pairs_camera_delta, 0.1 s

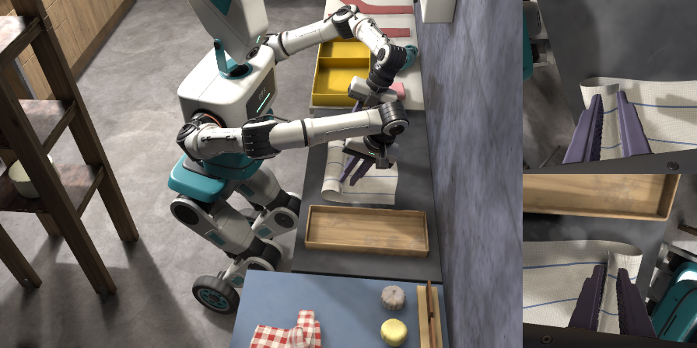R 233 12 1357, -25 53 81, -94 -32 -8, 18. L 264 -119 1494, -32 74 59, 94 33 9, 18. Base. Camera 1915, -10 -72 -69

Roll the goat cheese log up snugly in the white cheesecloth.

R: position x=+0 y=-15 z=-2 rotation rx=-2.0 ry=+3.2 rz=-3.1 grip=+9 | L: position x=+5 y=-18 z=-5 rotation rx=-0.5 ry=+1.1 rz=-1.1 | base forward=+0 left=+0 turn_left=+0.0
